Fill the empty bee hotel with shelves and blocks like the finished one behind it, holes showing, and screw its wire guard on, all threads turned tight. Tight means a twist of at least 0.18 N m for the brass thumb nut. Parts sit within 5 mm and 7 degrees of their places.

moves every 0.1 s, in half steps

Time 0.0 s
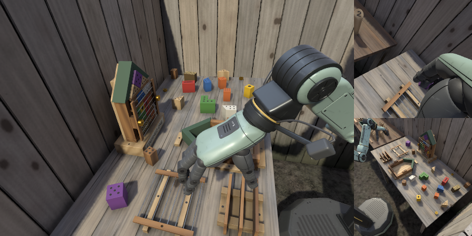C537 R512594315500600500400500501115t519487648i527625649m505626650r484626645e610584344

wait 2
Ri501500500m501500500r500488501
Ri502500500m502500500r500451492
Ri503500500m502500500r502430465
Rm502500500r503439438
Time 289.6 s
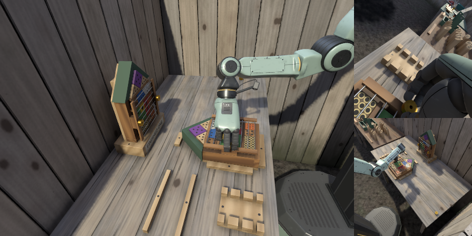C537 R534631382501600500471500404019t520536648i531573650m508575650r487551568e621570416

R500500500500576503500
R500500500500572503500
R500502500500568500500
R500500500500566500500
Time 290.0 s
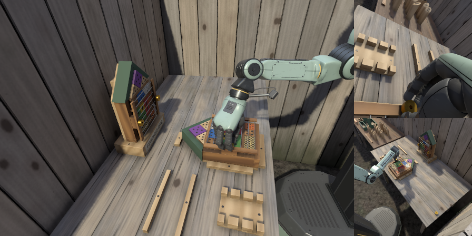C537 R534631382501600500426500433018t520536648i531573650m508574650r487552567e637577415

R500500500502562501500
R500500500502560501500
R500500500500558500500
R500500500500558500500
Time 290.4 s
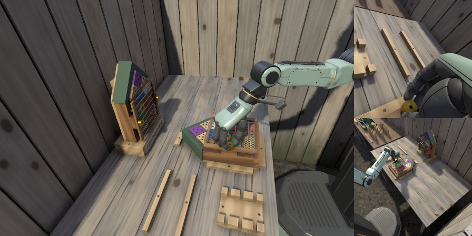C537 R534631382500600500405500467018t520536648i531573650m508574650r487552567e645580413

R500500500502558501500
R500500500502556501500
R500500500500556500500
R500500500501558498500
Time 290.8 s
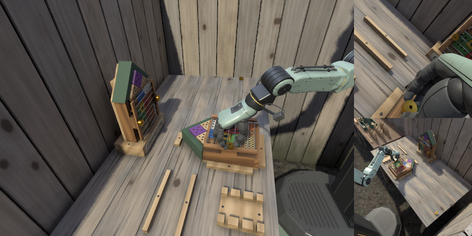C537 R534631382500600499401500516018t520536648i531573650m508574650r487552567e646580409

R500500500501562498500
R500500500500566500500
R500500500500568500500
R500500500501572498500
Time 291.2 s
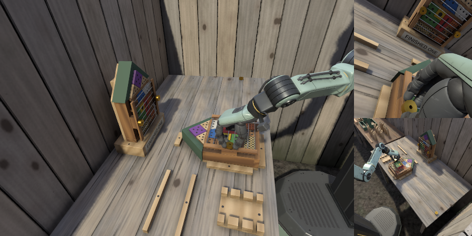C537 R534631382500600499421500562018t520536648i531573650m508574650r487552567e640578403

R500500500501576498500
R500500500501580498500
R500500500501580498500
R500500500501576498500
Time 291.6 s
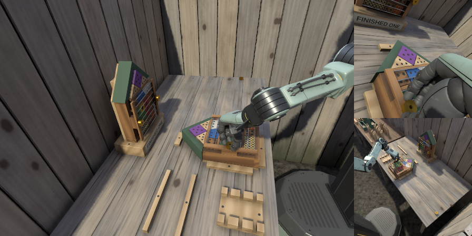C537 R534631382500600500470500595018t520536648i531573650m508574650r487552567e626569394

R500500500500572500500
R500500500500564500500
R500500500498554499500
R500500500498550499500
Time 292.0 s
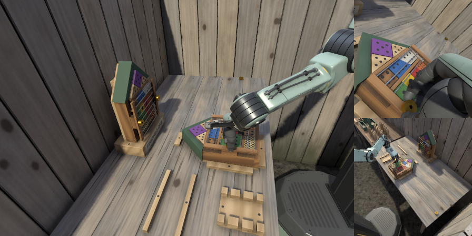C537 R534631382499600500516500599018t520536648i531573650m508574650r487552567e611557387

R500500500500544497500t501508498i499497498m500496498
R500500500500534497500t500502500i500499500m500499500
R500498500500520500500t500499500i500501500m500501500
R500496500500492500500
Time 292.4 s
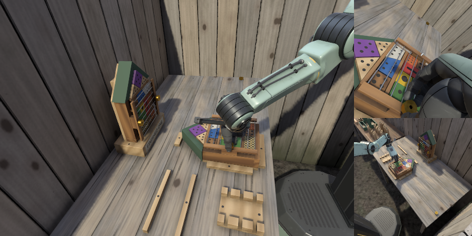C537 R534631382500600500537500593020t519535649i531574650m508575650r487552567e601545385

R500494500500470500500t500499500i500501500m500501500
R502492501500464500500t500499500i500501500
R502494501500460500500t500496500i500504500m500504500
R500500500500448500500t500494500i500507500m500506500r500498504
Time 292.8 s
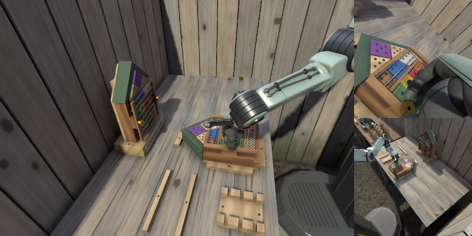C537 R534629382501600500507500600026t520532649i531577650m508578650r487552567e610556387

R500502500500438500500t500495500r500497507
R500500500499430502500t500499500i499504500r500497509
R502500501499424502500r500499507
R502500501499420502500r500500505
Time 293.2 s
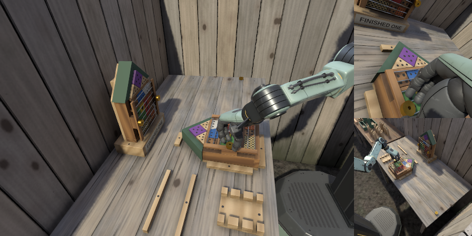C537 R534629382501600500460501592033t520529649i531582650m508582650r487548576e626570394

R500500500499420502500r500500503
R500502500499422502500
R500502500499428502500
R500502500499430502500
